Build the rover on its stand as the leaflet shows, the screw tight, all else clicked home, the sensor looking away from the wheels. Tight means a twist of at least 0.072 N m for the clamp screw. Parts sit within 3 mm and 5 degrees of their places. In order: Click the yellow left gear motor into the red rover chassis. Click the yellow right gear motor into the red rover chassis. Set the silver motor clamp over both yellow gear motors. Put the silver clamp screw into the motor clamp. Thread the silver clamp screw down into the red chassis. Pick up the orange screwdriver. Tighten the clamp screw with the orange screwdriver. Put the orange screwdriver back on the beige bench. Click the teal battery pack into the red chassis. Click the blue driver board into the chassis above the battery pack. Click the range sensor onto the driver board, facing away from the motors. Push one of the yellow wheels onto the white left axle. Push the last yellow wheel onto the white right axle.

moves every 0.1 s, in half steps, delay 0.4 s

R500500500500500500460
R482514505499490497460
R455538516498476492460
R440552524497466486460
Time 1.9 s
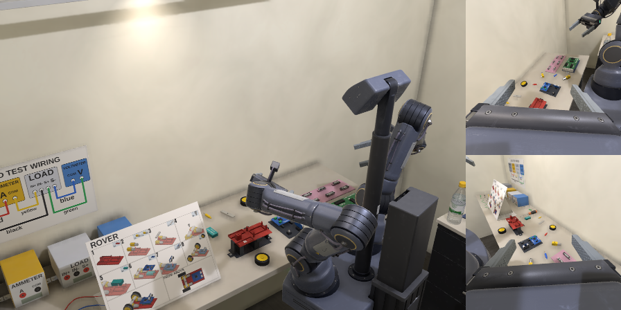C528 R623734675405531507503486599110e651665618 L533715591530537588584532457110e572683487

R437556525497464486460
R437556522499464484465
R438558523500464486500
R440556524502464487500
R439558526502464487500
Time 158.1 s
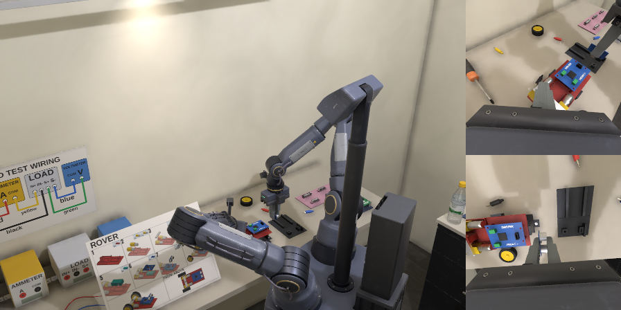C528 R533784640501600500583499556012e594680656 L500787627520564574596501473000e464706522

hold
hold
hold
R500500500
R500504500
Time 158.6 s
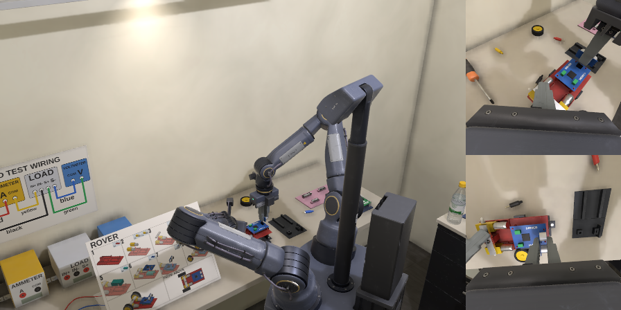C528 R526784637500600500582500557012e588682658 L500787627520564574596501473000e464706522

R501506499
R501508499
R500508500
R500510500
R501508499
R501504499
hold
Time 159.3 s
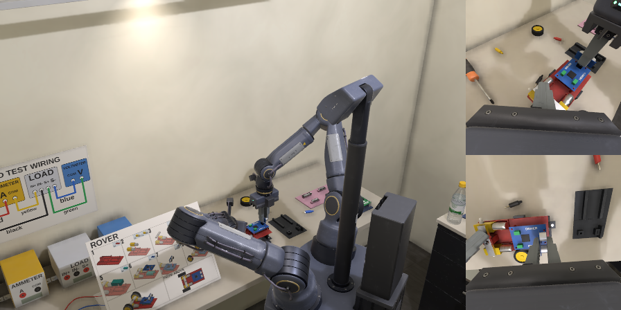C528 R526786637500600500582500557012e587683659 L500787627520564574596501473000e464706522

hold
R501508499
R501514499
R501518499
R501522499
R501528499
R500530497
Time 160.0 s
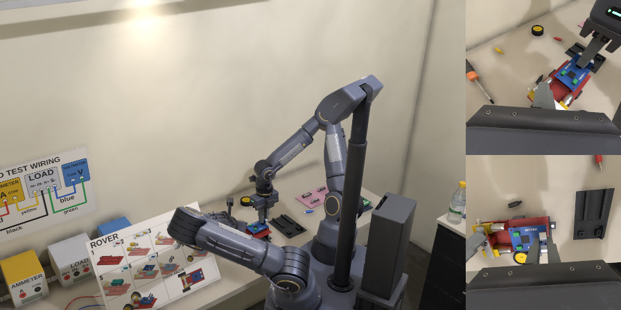C528 R526787637499600500582500557012e586684659 L500787626520564574596501473000e464706522

R500532497 L497520497
hold
hold
R501514499
R501500499497500500513
R501498499
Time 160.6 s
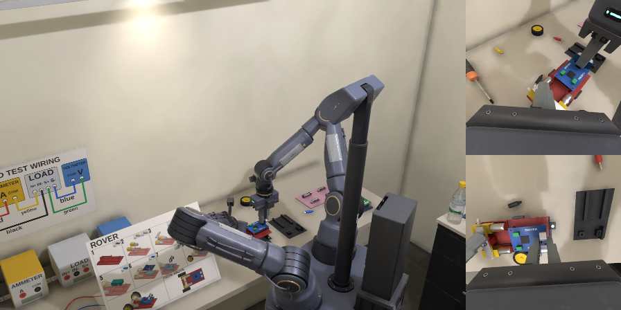C528 R526787637499600501582500557012e586684659 L500787626520564574596501473000e464707522

hold
hold
R501498499500500500500
hold
hold
hold
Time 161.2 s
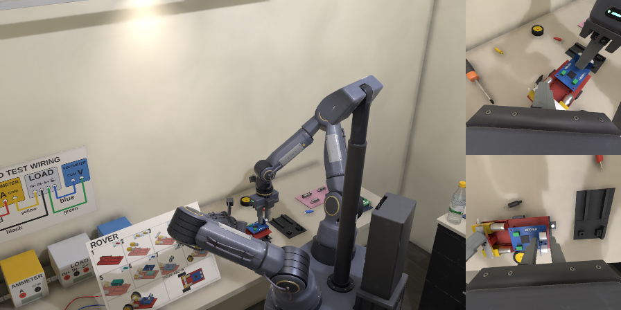C528 R526787637500600500582501557025e587684659 L500787626520564574596501473000e464706522

R501478499
R500458503500500500540
R496458518504496504540e531484486
R491472537508492511540e533488490
R490496561514488517540e530494496
R486516579518484521530
R483528588521482524500
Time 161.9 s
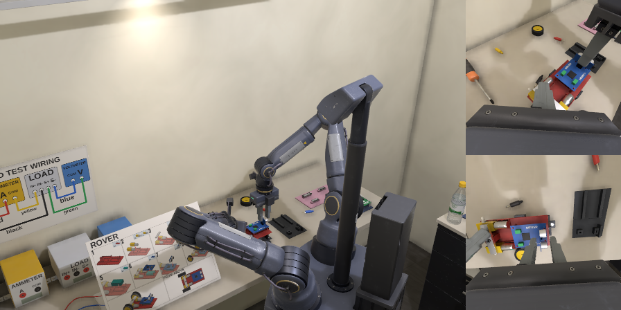C528 R526781638499600500582501557026e591681657 L500787626520564574596501473000e464706522

R481528586521482524500
R483526585521484524500
R481526589523482526500
R481526586521482524500
R481526586521484524500
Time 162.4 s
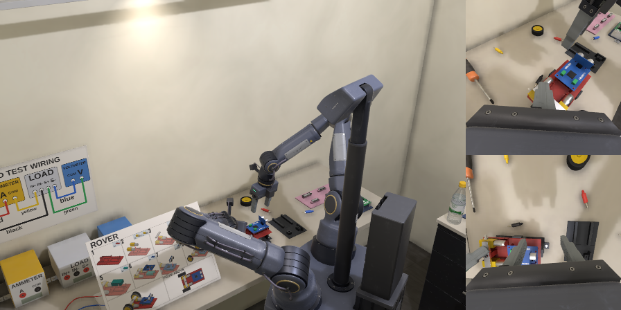C528 R522783656481597513573505568078e597681657 L500787626520564574596501473000e464706522

R481524583521484524500e513534533
R481524583521482524500e524550544
R483524585521482527500
R481524583520482526500
R481522583520482526500
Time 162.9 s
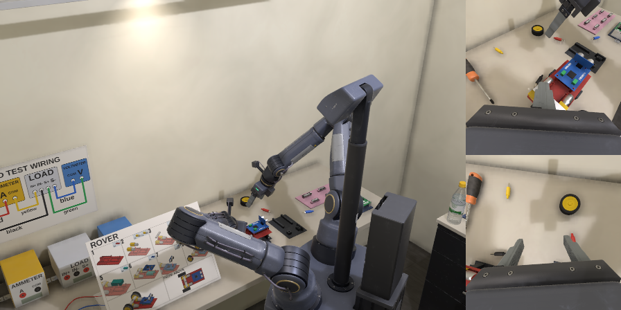C528 R518790678459588525561506579078e599685661 L500787626520564574596501473000e464706522

R483520579521484524500
R491512551514492517500
R496502518
R499498501501500501500
hold
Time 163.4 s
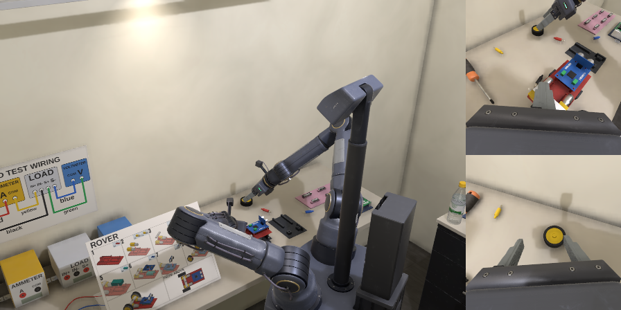C528 R512797702435569531544502590078e612710677 L500787627520564574596501473000e464706522

R499504499
R492526500
R486548500
R489552500
R497538500
